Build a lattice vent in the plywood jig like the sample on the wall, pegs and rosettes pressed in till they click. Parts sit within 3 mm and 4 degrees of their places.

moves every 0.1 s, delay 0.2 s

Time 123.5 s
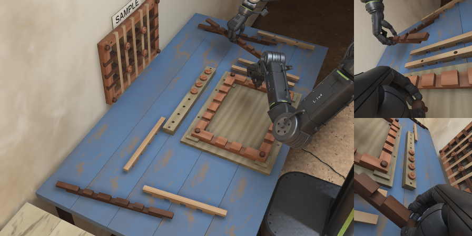C544 R567744625507600504417508445013t513526604i520552606m505552606r491535547l482535543e656683631 L585745555499600500523500403012t512475605i521451605m505449605r492465547l482465543e590712458

R474499449502533497500 L567505504500508499500
R482499446502533496500e475504482 L551510503500506499500
R489500444501533496500e476506480 L532514501
R496499442500533496500 L516514500500502500500
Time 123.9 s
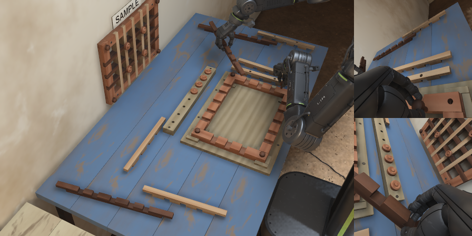C544 R555743609513599502403514481013t513526604i520552606m505552606r491535547l482535543e645684626 L610747557500600500513500401012t512475605i521451605m505449605r491464547l482465543e599718461

R501499440500533496500
R505499443500531496500
R507499449499527497500e480506477
R507499459499521498500e482498483
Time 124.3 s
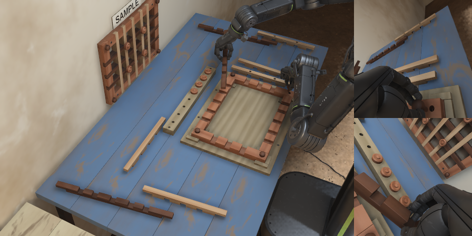C544 R554744587519598496405520523013t513526604i520552606m505552606r491535547l482535543e636688617 L616751557500600500510500401012t512475605i521451605m505449605r491464547l482465543e604720462

R506499470499515498500e485494489
R504499481500510498500e489495492
R503499491500505499500e494497496
Rt502512497m499494497r500501499
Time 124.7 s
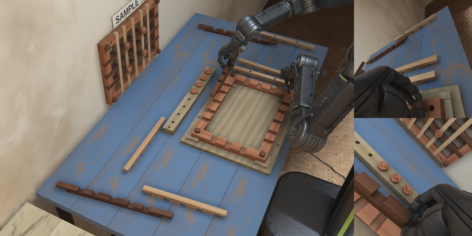C544 R555744576520598491411522541013t513526604i520552606m505552606r491535547l482535543e632688612 L616751557500600500510500401012t512475605i521451605m505449605r491464547l482465543e604720462

hold
hold
hold
hold
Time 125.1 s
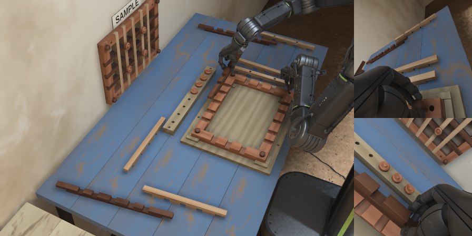C544 R556744575520598491413522543013t513525605i520552606m505552605r491536547l482535543e631687612 L616751557500600500510500401012t512475605i521451605m505449605r491464547l482465543e604720462

hold
R501500500
hold
hold
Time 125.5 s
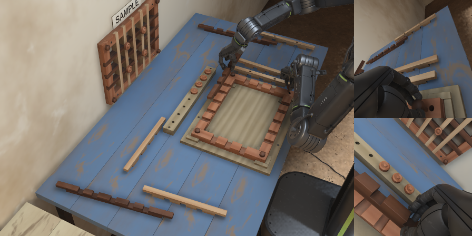C544 R556744575520598491413522543013t513525605i520552606m505552605r491536547l482535543e631687612 L616751557500600500510500401012t512475605i521451605m505449605r491464547l482465543e604720462

R501499500
hold
hold
L502500500
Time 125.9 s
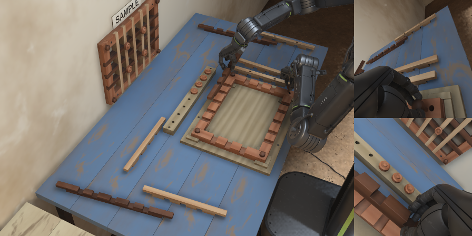C544 R556744575520598491413522543013t513525605i520552606m505552605r491536547l482535543e631687612 L616751557500600500510500401012t512475605i521451605m505449605r491464547l482465543e604720462

L504502500
L506503500501501500500
L506504500
L505504500
L503504500
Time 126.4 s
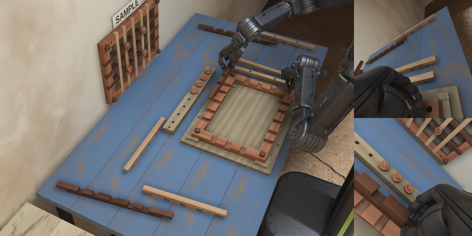C544 R556744575520598491413522543013t513525605i520552606m505552605r491536547l482535543e631687612 L617752557500600500510500400012t512475605i521451605m505449605r491464547l482465543e605720462

L502504500
L501504500
L501504499
L501504499
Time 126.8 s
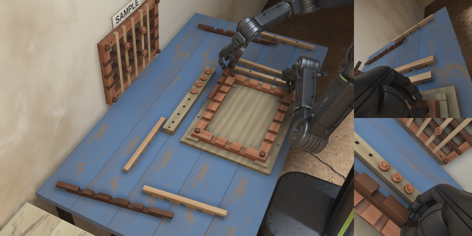C544 R556744575520598491413522543013t513525605i520552606m505552605r491536547l482535543e631687612 L618753557500600500509500400012t512475605i521451605m505449605r491464547l482465543e605721461

L502504499
L502505500
L502506500
L501508500
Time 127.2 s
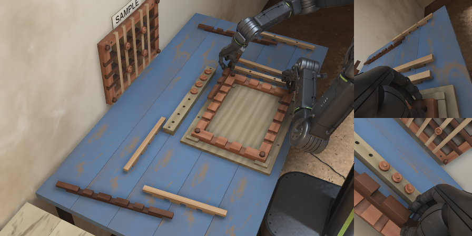C544 R556744575520598491413522543013t513525605i520552606m505552605r491536547l482535543e631687612 L618754557500600501509501400012t512475605i521451605m505450605r491464547l482465543e606721461

hold
Rt500512496i499492497m500495498
Lt502486496i498508497r500499500
hold
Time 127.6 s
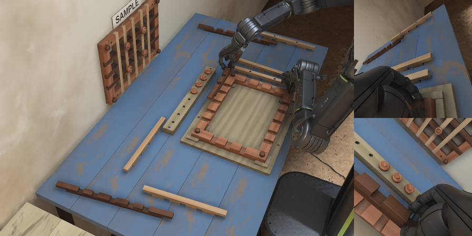C544 R556744575520598491413522543013t513525605i520552606m505552605r491536547l482535543e631687612 L618756557500600500509500400012t512475605i520451605m505450605r491464547l482465543e606721461

hold
L501502499t501491498i499505499m500504499
Lt500498500i500501500m500501500
L501501499t500501500i500499500m500499500
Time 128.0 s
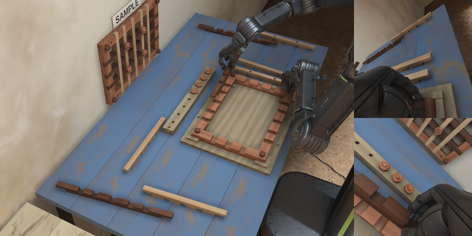C544 R556744575520598491413522543013t512525604i520550605m505552605r491536547l482535543e631687612 L618756557500600500509500400012t512475605i520451605m505450605r491464547l482465543e606721461

R502499498 L501498499t500501500i500498500m500498500
R509498491501500502500e501498503 L501489499t500502500i500498500m500498500
R518498481502500505500e502495506 L501480497t500502500i500497500m500497500
R529498467503500509500t503513496i499494498e500491507 L502481489t500506500i500492500m500493500r500500501l500501502
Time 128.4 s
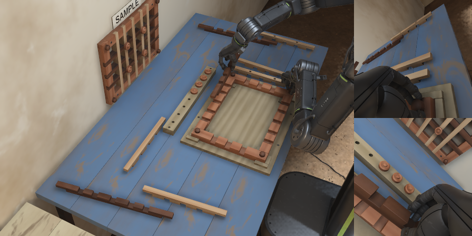C544 R556744575520598491413522543013t512525604i520550605m505552605r491536547l482535543e631687612 L618756557500600500509500400016t512477605i521449606m505448605r491464547l482465543e606721461

R536498454504500511500e493487502 L502490482t501504500r500502505l501502503
R531499443502500509500e479482489 L502503483t501502499r500501503l500502504
R518500436500500504500e466478473 L501511489i499498500r500502505
R497502435497499496500e456474457 L500516496r500501504
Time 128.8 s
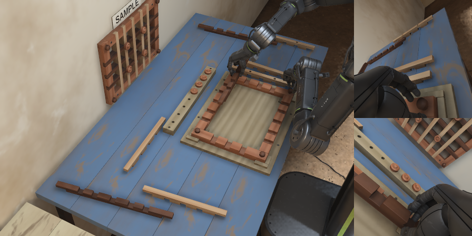C544 R565743564510599494411511544013t513525604i521551605m505552605r491536547l482535543e631685613 L618751554500600501509501400028t512482605i521442606m505441605r491465550l482466545e605720459

R481505439495499491500e456474447 L500517499r500501504l501500501
R475515451494500489500e467487448 L500516499m501499500r500500502l501500501
R478524463494500491500 Li500499500r500500501l501500501
R486527479e495518470 L501505498m501498501l500500501
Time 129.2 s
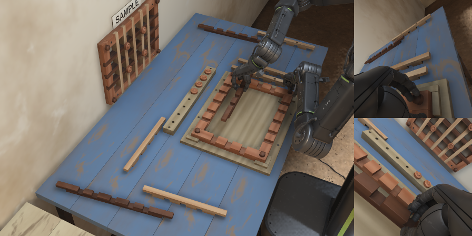C544 R564745542513599491411516543013t513525604i521551605m505552605r491536547l482535543e618677602 L619755553500600502509502400027t512481604i520441605m505441605r492466555l482467547e606720456

R494524490e504523483 L501499498l500500502
R499515498e506518494 L501492499
L500485497m501499501
L495482485499504500500
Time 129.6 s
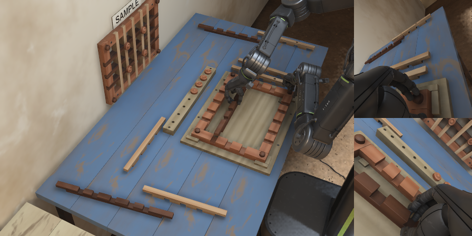C544 R559754535520597487413523542013t513525604i521551605m505552605r491536547l482535543e614680589 L618755552500600502509502400029t512481604i520440605m505440605r492466555l482467549e606720455

L488483470499509500500m500501500
L481489456499514500500m499501500
L477494448500517500500
R500500500 L476498444500518500500
